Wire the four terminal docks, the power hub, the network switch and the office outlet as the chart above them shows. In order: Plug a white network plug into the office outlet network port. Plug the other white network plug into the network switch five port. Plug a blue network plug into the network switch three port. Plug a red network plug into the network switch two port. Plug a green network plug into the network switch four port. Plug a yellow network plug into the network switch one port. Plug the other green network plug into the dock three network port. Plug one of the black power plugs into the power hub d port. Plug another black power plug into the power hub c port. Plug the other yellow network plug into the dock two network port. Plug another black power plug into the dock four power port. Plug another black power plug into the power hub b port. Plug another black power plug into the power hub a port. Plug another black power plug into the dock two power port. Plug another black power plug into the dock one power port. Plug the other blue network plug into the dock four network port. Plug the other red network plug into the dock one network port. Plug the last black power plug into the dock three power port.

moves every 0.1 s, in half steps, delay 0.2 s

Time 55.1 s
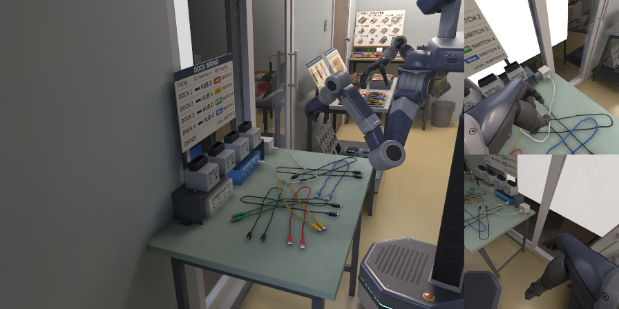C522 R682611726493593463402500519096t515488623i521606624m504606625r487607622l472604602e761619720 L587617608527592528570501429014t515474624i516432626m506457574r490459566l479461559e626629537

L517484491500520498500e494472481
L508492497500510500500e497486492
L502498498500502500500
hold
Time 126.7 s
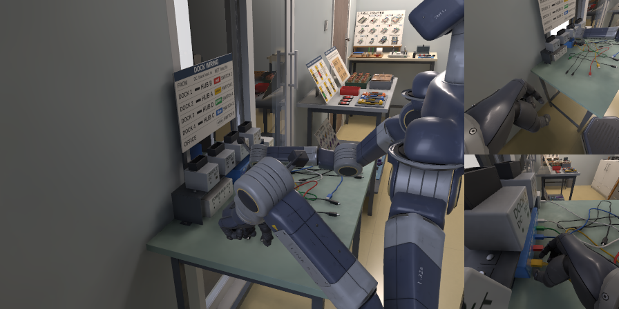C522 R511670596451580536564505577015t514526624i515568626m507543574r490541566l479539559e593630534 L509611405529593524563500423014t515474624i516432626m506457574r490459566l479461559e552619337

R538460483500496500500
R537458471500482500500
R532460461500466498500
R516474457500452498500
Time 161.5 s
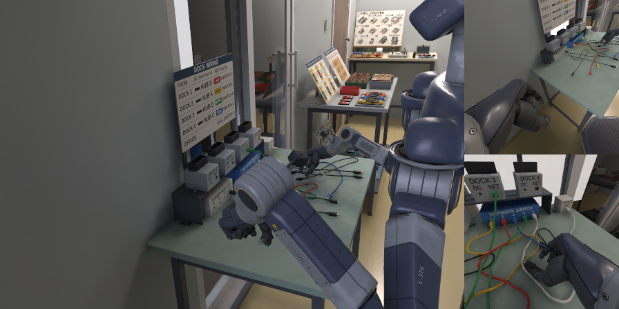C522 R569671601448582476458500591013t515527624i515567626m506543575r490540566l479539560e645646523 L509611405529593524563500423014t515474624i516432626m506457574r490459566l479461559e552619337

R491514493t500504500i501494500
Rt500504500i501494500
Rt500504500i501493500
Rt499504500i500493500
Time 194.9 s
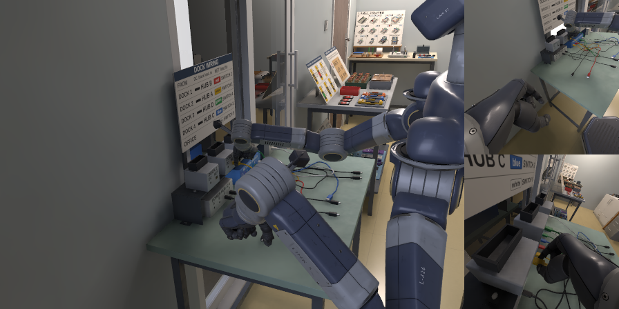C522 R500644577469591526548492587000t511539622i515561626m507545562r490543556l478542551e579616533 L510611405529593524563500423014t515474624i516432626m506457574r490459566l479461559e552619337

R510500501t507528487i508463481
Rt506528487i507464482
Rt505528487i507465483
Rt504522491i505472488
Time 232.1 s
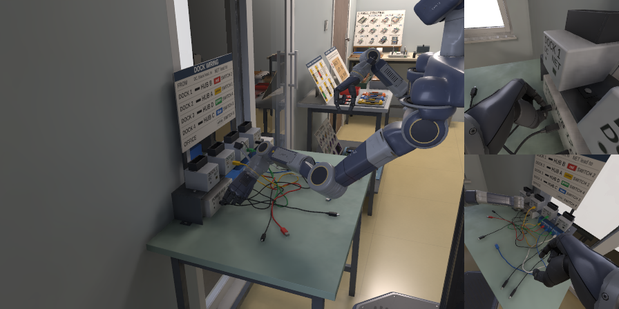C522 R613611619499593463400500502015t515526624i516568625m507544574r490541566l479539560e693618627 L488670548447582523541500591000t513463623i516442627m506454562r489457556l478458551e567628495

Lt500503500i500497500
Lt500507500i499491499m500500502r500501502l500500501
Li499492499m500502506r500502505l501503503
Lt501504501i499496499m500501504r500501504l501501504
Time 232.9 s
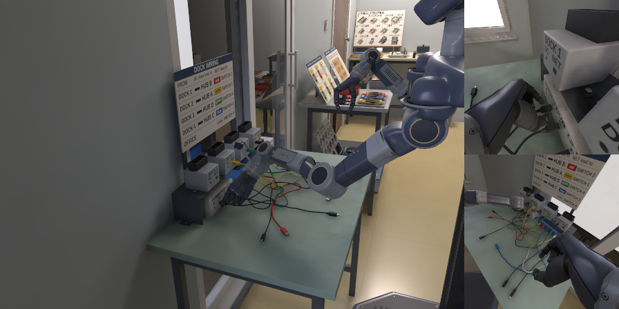C522 R613611619499593463400500502015t515526624i516568625m507544574r490541566l479539560e693618627 L488671548447582523541500591013t514472625i515433626m506456569r490460561l478461556e567629495

Lm500500502r500500502l500500502
Lm500500502
L504492496m500500502r500499501
L511484493r499499501
L519474488m500501501
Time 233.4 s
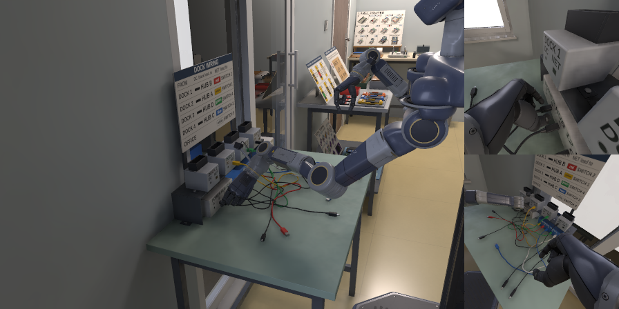C522 R613611619499593463400500502015t515526624i516568625m507544574r490541566l479539560e693618627 L488670548447582523541500591013t515472624i515433626m506456572r491461565l479461560e567628495

L530462483e498510474
L548454484500508500500e504518460
L569448492500522500500e515530449
L582450503500538500500e521534446
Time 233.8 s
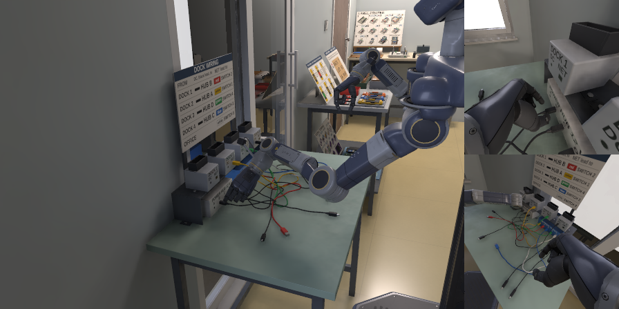C522 R613611619499593463400500502015t515526624i516568625m507544574r490541566l479539560e693618627 L492665546447582523541500591013t515472624i515433626m507457574r490460566l479461560e567630491

L585458518500550500500
L582466526500556498500
L580472529500558498500
L578476531500558500500e520516462
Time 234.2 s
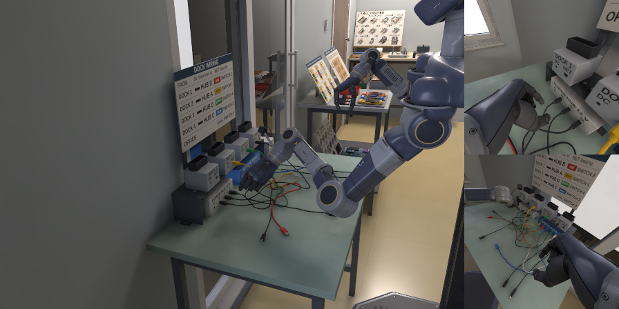C522 R613611619499593463400500502015t515526624i516568625m507544574r490541566l479539560e693618627 L509654548455582537563500577013t515472624i515433626m507457574r490460566l478461560e571637480

L575482533500558500500e517512463
L575486533500558500500e519512468
L577488533502558500500e517512469
L575492533502558500500e512508473
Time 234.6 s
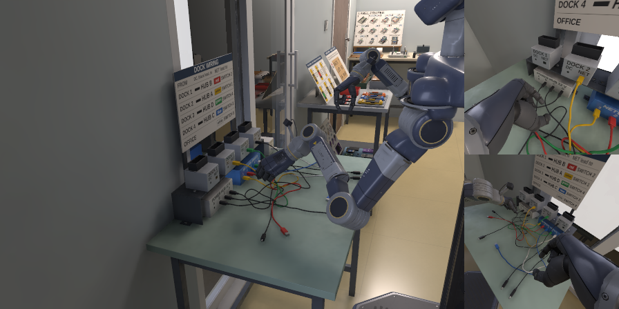C522 R613611619499593463400500502015t515526624i516568625m507544574r490541566l479539560e693618627 L526649556475582552590500543013t515472624i515433626m507457574r490460566l478461560e576642471

L575494533500558500500e508504477
L575496533500558498500e502498480
L575498533500558498500e495494484
L575500535500558500500e487488489
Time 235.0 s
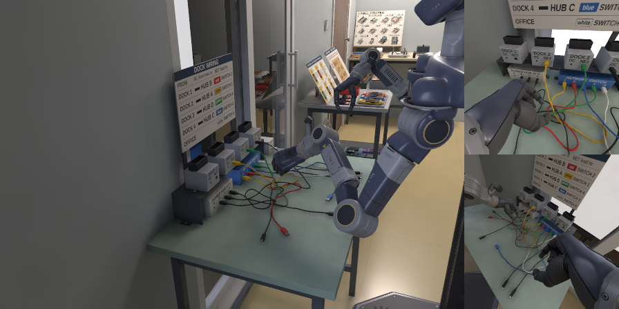C522 R613611619499593463400500502015t515526624i516568625m507544574r490541566l479539560e693618627 L544647564500582557600500500013t515472624i515433626m507457574r490460566l478461560e579643465

L575498535502556500500e478484494
L577500535502556500500
L577504537500558498500
L575506537500558498500
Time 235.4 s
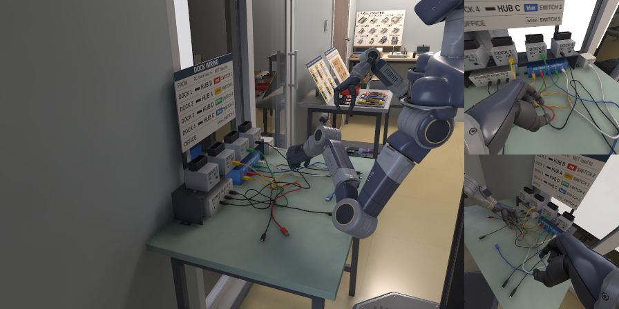C522 R613611619499593463400500502015t515526624i516568625m507544574r490541566l479539560e693618627 L562647572524582552590500457013t515472624i515433626m507457574r490460566l478461560e577641463

L575508537500558500500
L577512537500558500500e463468537
L579516539500558500500e466468547
L579522539500558500500e475472558
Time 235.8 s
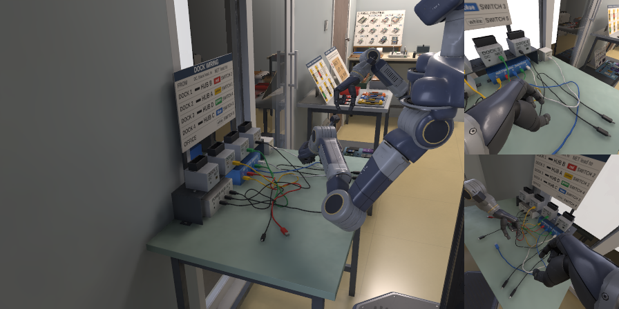C522 R613611619499593463400500502015t515526624i516568625m507544574r490541566l479539560e693618627 L580649580544582536563500422013t515472624i515433626m507457574r490460566l478461560e570636467

L579530539500556498500e486478567
L579536537500554498500
L577542535502552500500
L568548530502544500500
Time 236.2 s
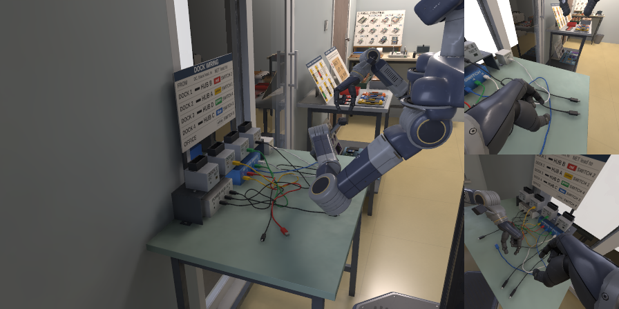C522 R613611619499593463400500502015t515526624i516568625m507544574r490541566l479539560e693618627 L598654588556582513524499403013t515472624i515433626m507457574r490460566l478461560e564630479

L554552521500534500500
L539548510500520500500
L522538502500508500500
L508524497
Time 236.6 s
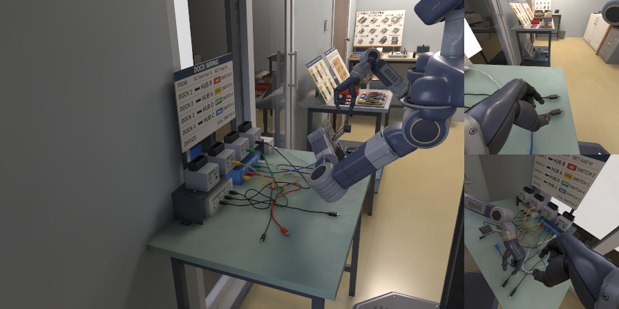C522 R613611619499593463400500502015t515526624i516568625m507544574r490541566l479539560e693618627 L612664594557582494490500401013t515472624i515433626m507457574r490460566l478461560e567629494

L502508496
hold
hold
hold
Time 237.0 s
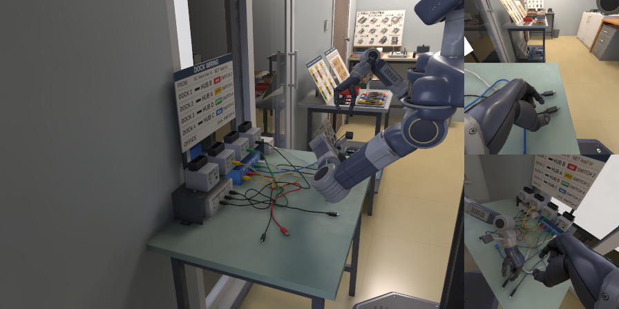C522 R613611619499593463400500502015t515526624i516568625m507544574r490541566l479539560e693618627 L615670594557582492486499401013t515472624i515433626m507457574r490460566l478461560e570631496

hold
hold
L500498500
hold
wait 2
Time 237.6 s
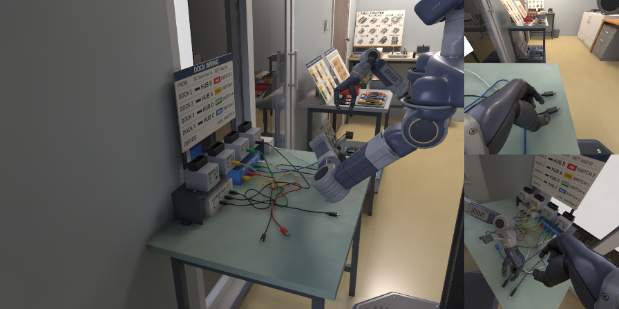C522 R613611619499593463400500502015t515526624i516568625m507544574r490541566l479539560e693618627 L615670594557582492486499401013t515472624i515433626m507457574r490460566l478461560e570631496

L510510501
L520522504502502500500t500496500i500506500
L524528502t500495500e509506509
L520526498t500495500i501507500
L512516495t500495500i501507500
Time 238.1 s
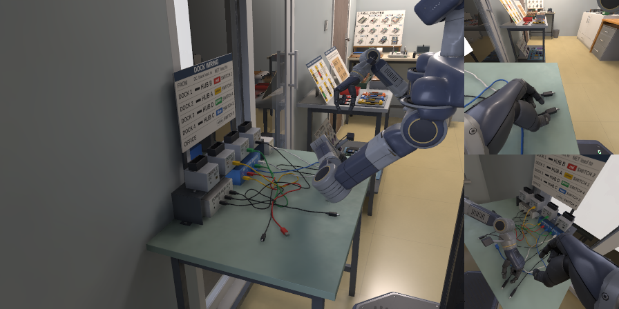C522 R613611619499593463400500502015t515526624i516568625m507544574r490541566l479539560e693618627 L617672595557582492486500401011t515472624i515434626m507457574r490460566l478461560e571632497

Lt500496500i501507500
L502504496t499496500i501507500
Lt499494498i501508497l500500499
Lt501484494i503518492m500500497r500500497l500500497
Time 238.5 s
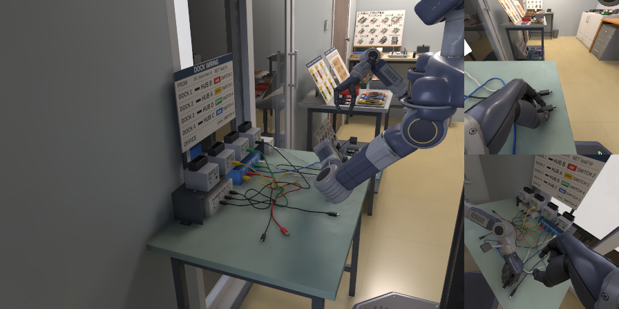C522 R613611618499593463400500502015t515526624i516568625m507544574r490541566l479539560e693618627 L620675595557582492486500401002t516466625i516442627m506457574r490460566l478461560e572633497

Lt502474488i505526486l501500497
Lt502471487i505526486m500500497r500500497
Li505526487m500500497r500500497l501499498
Lt502473489m500500497l501499498
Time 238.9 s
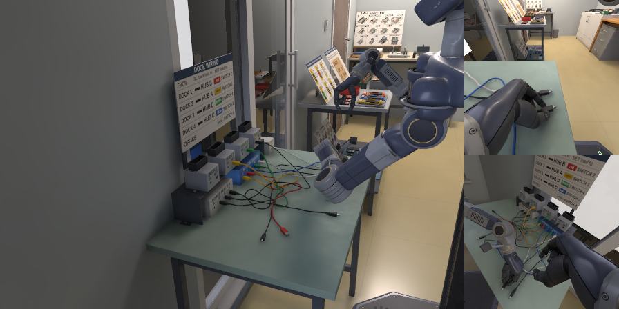C522 R613611619499593463400500502015t515526624i516568625m507544574r490541566l479539560e693618627 L620676595557582492486500401000t516466624i516445625m507457572r490460564l478461558e572633497

Li505527487m500500497r500500497l500500498
Lm500500497r500499497l500500498
hold
Lm500500497r500499497l500499498
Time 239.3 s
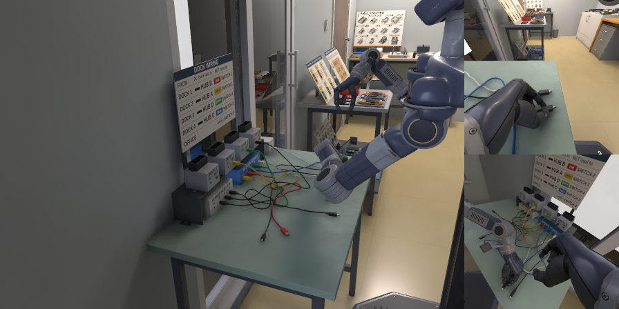C522 R613611619499593463400500502015t515526624i516568625m507544574r490541566l479539560e693618627 L620676595557582492486500401000t516465624i516445625m507456568r490460561l479460555e572633497

L502502498e516516499
Le532530499
Lt502472488m500499498r500499499l500499498e540534498
Le542532500
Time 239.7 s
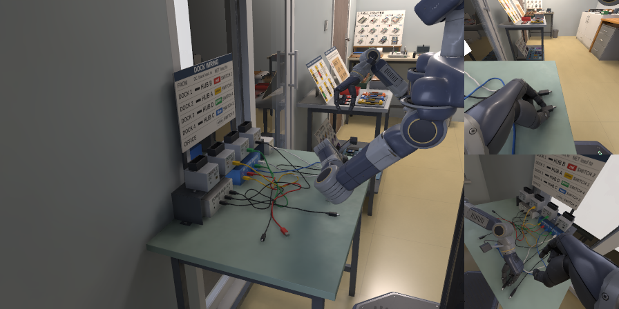C522 R613611619499593463400500502015t515526624i516568625m507544574r490541566l479539560e693618627 L620676595557582492485500401000t516466624i516445626m507456565r490459557l478459553e573634497

Le542528500
Lr500499499e542526502
Le542524504
Le540522506
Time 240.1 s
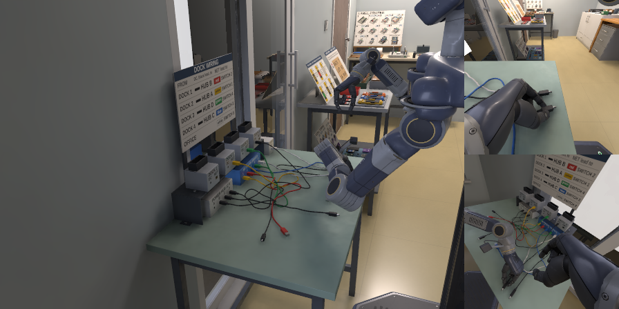C522 R613611619499593463400500502015t515526624i516568625m507544574r490541566l479539560e693618627 L620676595557582492486500401000t516465624i516445626m507455563r490458557l478458551e582641496

Le540518506
Le537516507
Le537512507
L499496494e530510505
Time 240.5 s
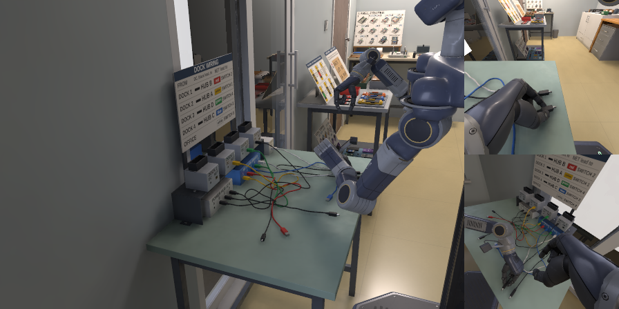C522 R613611619499593463400500502015t515526624i516568625m507544574r490541566l479539560e693618627 L620676595557582492486500401000t516465624i516445626m507455563r490457556l478458551e590646497

L497486488
L486474475500490500500t502475490i504524489
L470466453500474500500t501484494i503516493
L462470434500460500500t501487496i502513495
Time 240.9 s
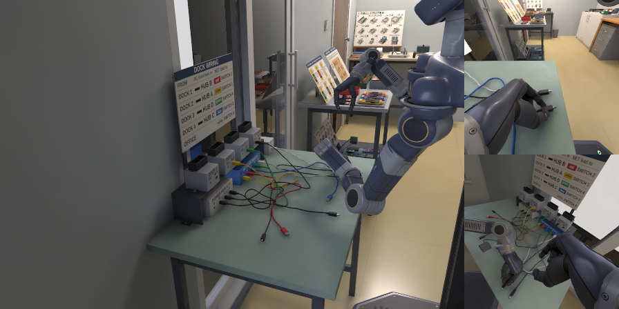C522 R613611619499593463400500502015t515526624i516568625m507544574r490541566l479539560e693618627 L620675594557582492485500401000t516465624i516445626m507455563r490457556l478458551e596648498

L455478422500452500500t503485495i502516494
L451484417500448500500t503482494i503519492
L449488417500446500500t503479492i503522490
L451490419498446500500t503476491i503524489
